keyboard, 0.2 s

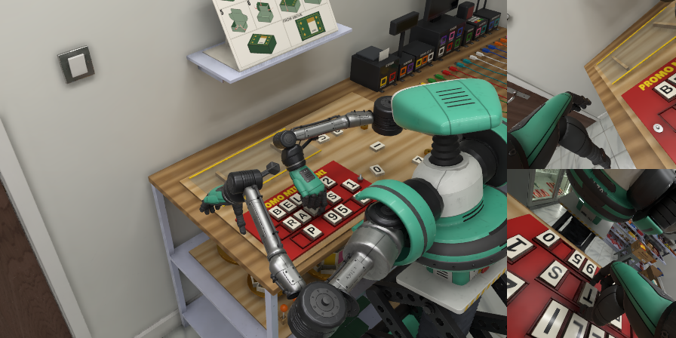R 128 1019 1109, 0 100 0, 65 0 -76, 25, tips 15 19 124, 15 73 125, 6 45 63, -10 42 56, -22 42 51. L -107 917 965, 0 100 -1, 64 -1 -77, 96, tips 15 12 123, 21 -106 124, 4 -106 125, -13 -107 122, -28 -104 102. Base. Camera 1898, -3 62 79, 100 5 0

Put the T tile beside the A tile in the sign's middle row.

R> f2 thumb 0 -9 1 index -1 9 1
